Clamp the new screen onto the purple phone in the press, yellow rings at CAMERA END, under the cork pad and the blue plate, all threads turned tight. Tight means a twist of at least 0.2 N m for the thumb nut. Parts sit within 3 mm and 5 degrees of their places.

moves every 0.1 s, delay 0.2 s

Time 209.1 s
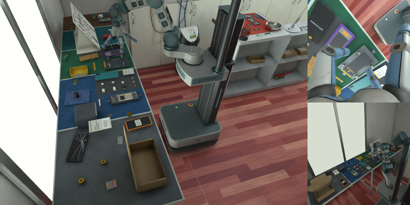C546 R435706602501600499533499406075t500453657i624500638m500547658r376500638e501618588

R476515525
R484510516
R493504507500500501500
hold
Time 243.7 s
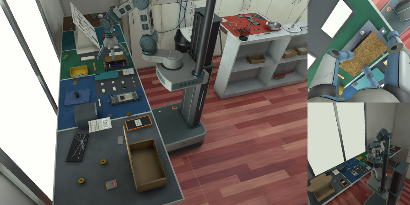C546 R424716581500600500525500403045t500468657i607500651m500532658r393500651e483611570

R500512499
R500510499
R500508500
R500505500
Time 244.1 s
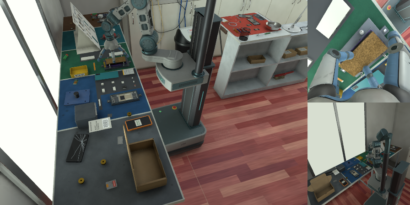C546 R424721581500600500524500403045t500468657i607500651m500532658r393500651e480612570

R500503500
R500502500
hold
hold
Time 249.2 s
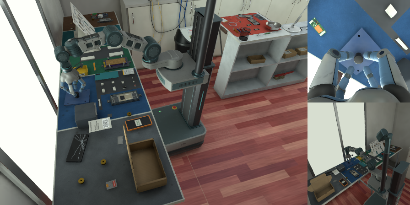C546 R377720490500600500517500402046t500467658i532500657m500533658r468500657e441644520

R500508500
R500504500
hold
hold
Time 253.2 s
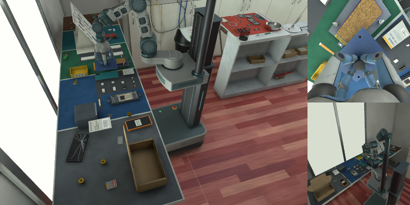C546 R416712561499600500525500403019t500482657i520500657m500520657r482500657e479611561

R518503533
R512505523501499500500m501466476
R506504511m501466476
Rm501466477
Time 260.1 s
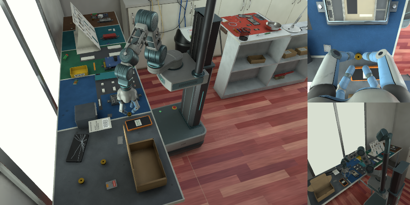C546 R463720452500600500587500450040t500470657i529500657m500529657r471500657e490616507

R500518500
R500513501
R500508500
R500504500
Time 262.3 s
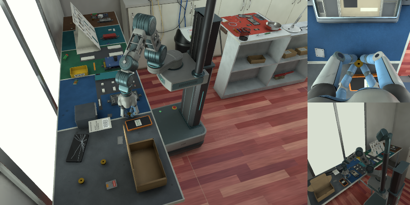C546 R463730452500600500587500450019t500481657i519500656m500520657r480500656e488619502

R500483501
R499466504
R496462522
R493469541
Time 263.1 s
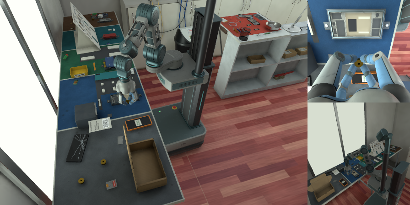C546 R460715467500600499587500450019t500482656i519500656m500520657r480500656e492612520

R490500566501501500500
R490500566
R489500566
R489500565
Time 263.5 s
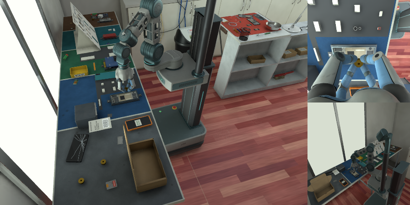C546 R456714494500600499587500450019t500482656i519500656m500520657r481500656e497611540

R489500565501501499500e502502547
R489500565e495500553
R487500567e496499550
R487499565e499498543
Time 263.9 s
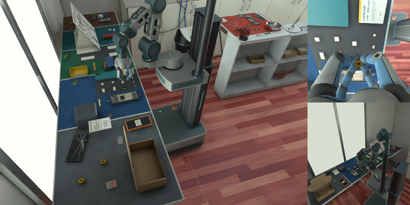C546 R452714521500600500586500449019t500482656i519500656m500520657r481500656e501612558

R489500564e502498539
R491500565e504498536
R492500560501501500500e504498531
R493500552t500518491m500470482e503498522
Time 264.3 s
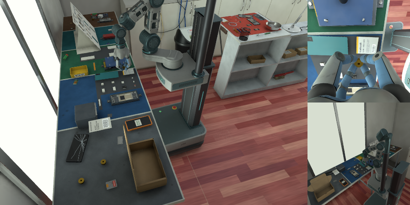C546 R447714548500600500586499449019t500482656i519500656m500520657r481500656e501611577

R494503540
R495505529500501501500
R497504516
Rt500513494i480501490m500478488r519501490
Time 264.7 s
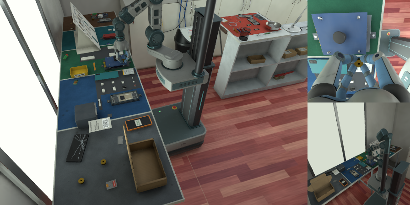C546 R444715570501600500586500449019t500481657i519500656m500519657r481500656e502610586

Rt500512494i481501490r518501490
Ri481501490r519501490
Ri480501490r519501490
hold
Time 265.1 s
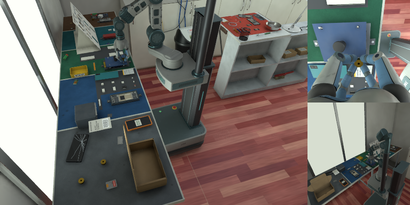C546 R443716574500600500585500448019t500481657i519500657m500519657r480500656e502610587

hold
R500500499
hold
hold
hold
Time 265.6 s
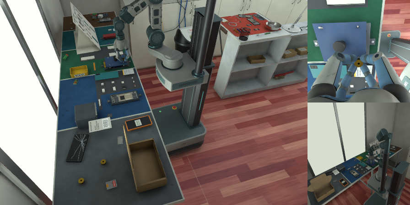C546 R443716574500600500585500448019t500481657i519500657m500519657r480500656e502610587

R500502500500482500500
R500505499500464499500e495501506
R500506499500461499500t500514493i479501488m501477487r520501489e494501506
R500505500500468500500t500515492i476501486m501474485r523501487e496501504
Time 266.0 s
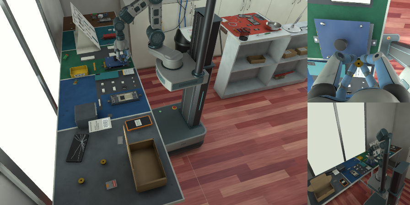C546 R443717574500600500593500463019t500481657i519500657m500519657r480500656e501610587

R500505500499481501500t500517491i473501484m501472483r525501485e497500502
R500506500t500518490i472501482m501470481r527501484e497501502
R501506500500499500500t500516492i475501485m501474484r523501487
R500505499t500512494i480501489m501478488r518501490
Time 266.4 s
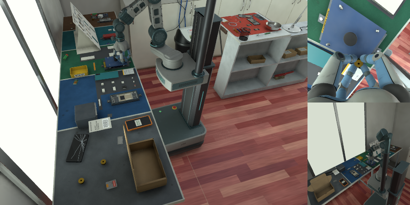C546 R443719574500600500600500500019t500481657i519500657m500519657r480500656e499611589

Ri481501489m501478488
Rt500513494i479501488m501477487r520501489
Rt500515492i476501486m501474484r523501487
Rt500517491i473501484m501472482r525501485
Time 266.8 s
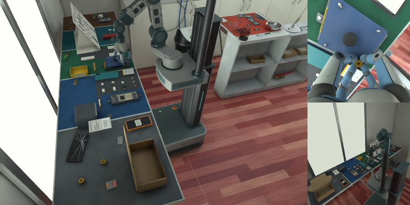C546 R443721574500600500600500500019t500481657i519500657m500519657r480500656e498611589

Rt500518491i472501483m501471482r526501484
R500501500500514500500t500519490i470501481m501469480r528501483
R500501500500537500500m501469479r529501482
R500501499500555500500t500520489m501468479
R500500499500562500500m501468479
R500500500500563500500
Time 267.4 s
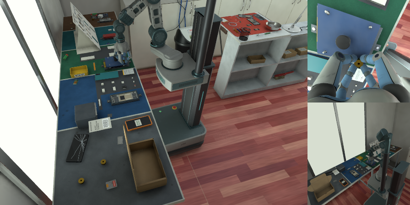C546 R443721574500600500595500468019t500481657i519500657m500519657r481500656e498611589

R500501500500563500500
R500500499500563500500e499501501
R500500499500562500500
R500500500499562500500
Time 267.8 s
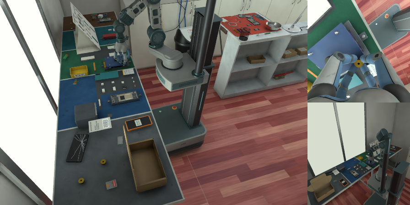C546 R444721574500600500534500406019t500481657i519500657m500519657r481500656e498611587

R499501499500562500500e499500501
R499500500500562500500
R500500500500562500500m501469479
R500501500500563500500e500500501
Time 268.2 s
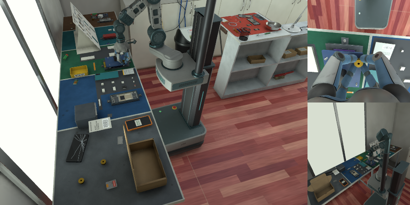C546 R444721573500600500448500415019t500481657i519500657m500519657r481500656e498611588

R500500500500563500500
R500500500499562500500e499501502
R500500500500562500500
R500500500500562500500m501469480
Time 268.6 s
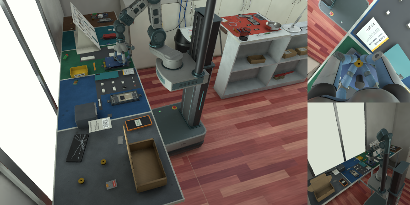C546 R444721573500600500401500487019t500481657i518500657m500519657r481500656e498611588

R500500500500562500500e499500501
R500500500500562500500
R500500500500562500500
R500500500500563500500e500501501
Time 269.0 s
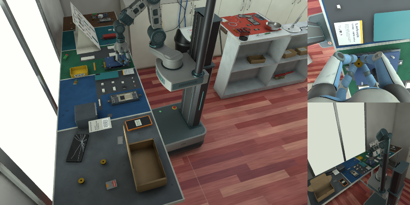C546 R443721573500600500428500569019t500481657i518500657m500519657r481500656e498611588

R501500500500563500500
R501500500500562500500
R501500499500562500500e500500500
R501500499500562500500
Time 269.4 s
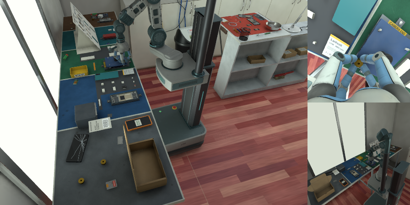C546 R443721573500600500509500600019t500481657i518500657m500519657r481500656e498611588

R501500500500562500500t500519490i470500480m501468479
R501500499500549500500m501469480
R501500499500525500500m501469479
R501500499500507500500m501469479
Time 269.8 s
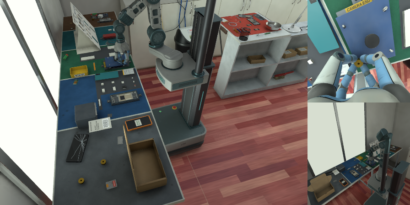C546 R443721574500600500582500557019t500481657i518500657m500519657r481500656e498611587

Rm501469479
Rm501469479
Rt500515493i476500486m501476486r522500488
R501500499500498500500t500505498i492500496m500491496r508500497
R501500499500492500500t500499500i501500500m500501500r499500500
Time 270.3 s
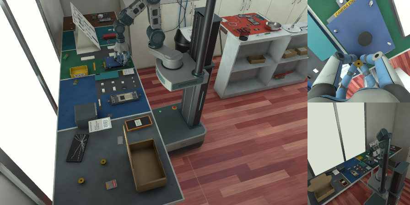C546 R443721574500600501589500545019t500481657i518500657m500519657r481500656e498610587

R501500499500472500500t500497500i503500500m500503500r497500500
R500500499500451499500t500496500i504500500m500504500r496500500
R500500500500440499500
R500500500500437500500r499500500
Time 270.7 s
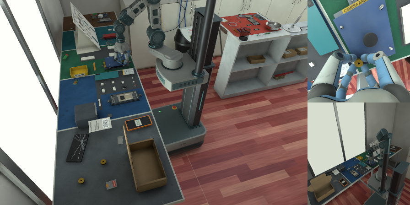C546 R444721573500600501574500567024t500478657i522500657m500522657r478500657e498610587

R500500500499437500500t500498500i502500500m500501500r499500500
R500500500499438500500m500502500r499500500
R500500500500438500500r498500500e501502506
R500500500500438500500t500499500i501500500
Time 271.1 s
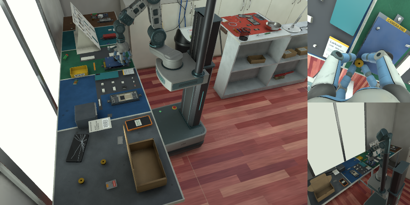C546 R444721573500600500494500600029t500476657i524500657m500524657r476500657e498611588

R500500501500437500500
R499500500500437500500
R500500500500438500500r499500500
R501500500500438500500
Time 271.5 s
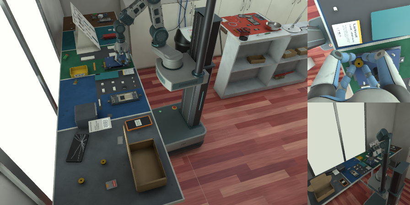C546 R443721573500600500418500557032t500474657i525500657m500526657r475500657e498611589

R500500500500438500500
R500500500500438500500
R500500500500438500500
R500500500500437500500
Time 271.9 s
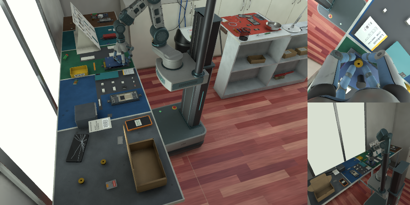C546 R444721573500600500404500472032t500474657i526500657m500526657r474500657e498611590

R500500499500437500500
R500500500500438500500
R500500500500438500500
R500500500500438500500
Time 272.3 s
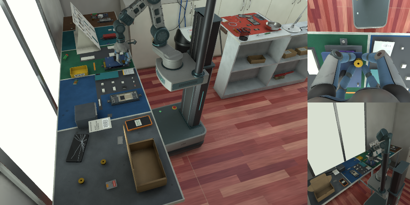C546 R444721573500600499462499408032t500474657i526500657m500526657r474500657e498612590

R500500500500437500500
R500500500500437501500
R500500500500438501500
R500500500500438500500
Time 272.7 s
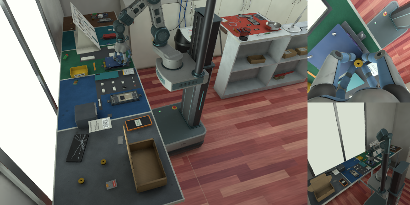C546 R444721573501600500549499413032t500474657i526500657m500526657r474500657e498612590

R500500500500438500500
R500500500500442500500
R500500500500462500500
hold
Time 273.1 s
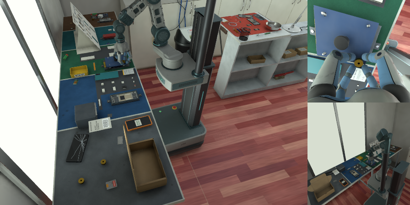C546 R444721573501600500598499482032t500474657i526500657m500526657r474500657e498612590

hold
R500499500500500501500
hold
hold
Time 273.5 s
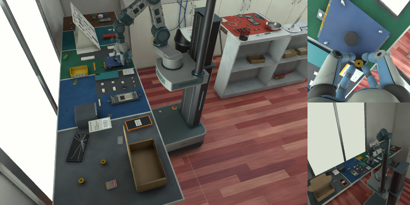C546 R444721573501600500600499505032t500474657i526500657m500526657r474500657e498612590

R500501500500502500500t500505500i496500500m500496500r503500500
R500500500500503500500
R500500500500504500500i496500500m500496500
R500500500500506500500t500505500i496500500m500496500r503500501
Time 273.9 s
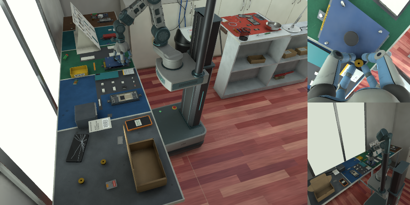C546 R444721573500600500600500504029t500476657i524500657m500524657r475500657e498612590

R500500500500511499500t500505500i495500500m500496500r503500501e500503502
R500500500500519499500t500499500i501500500m500496500r504500500
R501500500500535500500i501500500m500501500r505500500
R501500499500550500500t500499499r505500500
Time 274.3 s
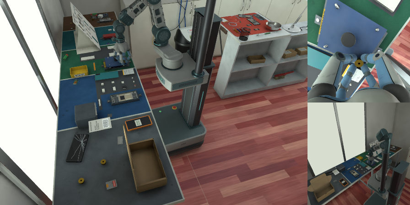C546 R443721573500600500600500491022t500480658i521500658m500521658r478500658e498612591

R500500500500558500500t500511496i486500494m500488495r510500495
R500500501500561500500t500519492i474500487m500475487r521500488
R500500500500561500500t500524487i466500479m500468480r530500480
R500500500500561500500i468500480
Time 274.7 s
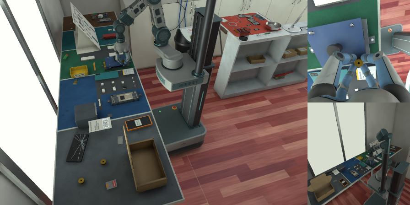C546 R443721573500600500570500429020t500480657i520500657m500519657r481500658e498612591

R501500500500561500500
R501500500500561500500t500522488
R501500500500560499500
R501500500500560499500e500501502
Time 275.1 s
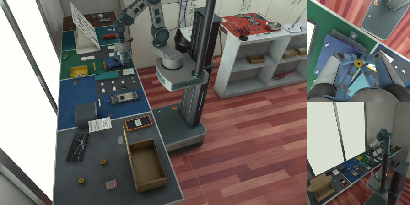C546 R443721573499600500490500401018t500481657i519500657m500518657r481500657e498612590

R501500500500561500500
R501499499500561500500
R501500499500561500500
R501500499500560500500
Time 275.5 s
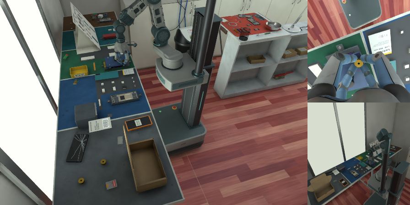C546 R443721574499600500417499444018t500481657i519500657m500519657r481500657e498612590

R501499499500560500500
R501500499499560500500
R501500499499561500500
R500499499500561500500
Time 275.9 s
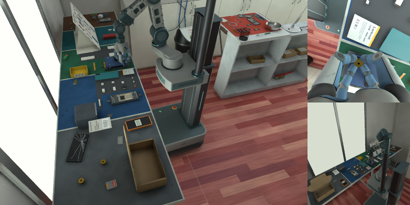C546 R443721574500600500404500527018t500481657i519500657m500519657r481500657e498612590

R500500499500561500500
R500500499500560500500
R500499499500560500500e500500500
R500500499500561500500
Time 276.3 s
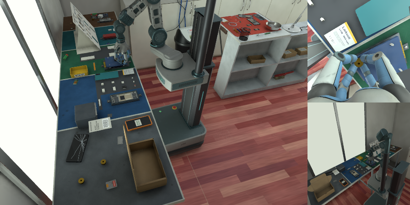C546 R444721574500600500459500591018t500481657i519500657m500519657r482500657e498611589

R500500499500561500500
R500500499500561500500
R500500499500560500500
R500499499500556500500
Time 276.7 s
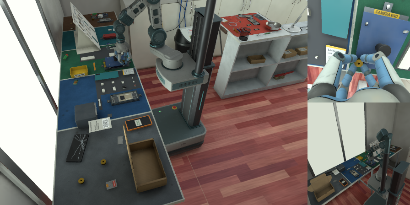C546 R444721573500600500543500590018t500481657i519500657m500519657r482500657e498611588

R500500499500536500500
R500500500500515500500
hold
hold
